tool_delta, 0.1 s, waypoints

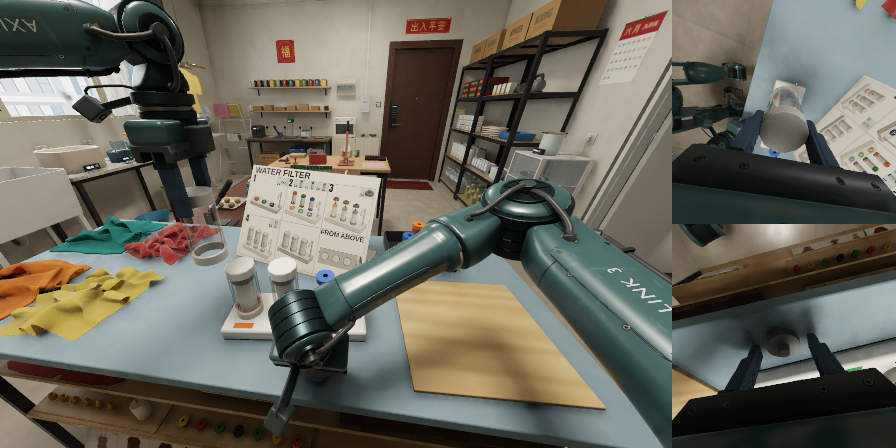R -33 416 246, 4 94 34, -99 0 11, 63. L -226 135 336, 0 100 -1, -2 1 100, 55. Base. Head -5 28. Camera 432, 0 46 89, 100 0 0

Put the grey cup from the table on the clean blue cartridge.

R500500500499499500460 L500499500501499501490 B500500501 E502500
